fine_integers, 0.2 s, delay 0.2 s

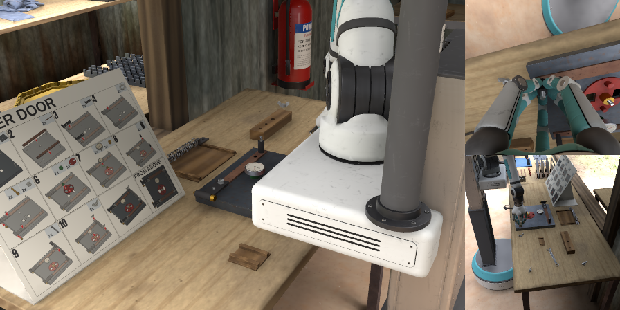R 242 -366 62, 0 0 -100, 92 38 0, 14, tips 0 -15 147, 14 -4 147, 9 12 147, -9 12 148, -14 -5 147. Base. Camera -206 846 704, 48 -76 -44, -85 -52 -3
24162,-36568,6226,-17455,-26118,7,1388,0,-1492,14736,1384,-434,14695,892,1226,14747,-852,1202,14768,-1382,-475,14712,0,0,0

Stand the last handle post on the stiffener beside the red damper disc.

24154,-36561,8398,-17454,-26122,10,1773,0,-1755,14635,1619,-500,14607,1063,1377,14652,-974,1329,14779,-1621,-550,14685,1,4,0
